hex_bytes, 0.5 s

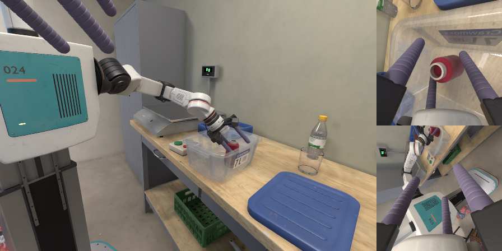R -129 -48 256, 31 67 68, 63 39 -67, 80. L 214 297 674, 69 72 -5, -42 35 -84, 82. Camera 379, 1 29 96, 100 -3 0

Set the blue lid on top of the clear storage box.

8468DE92276E81F7614F78CB79371B8008008004AD
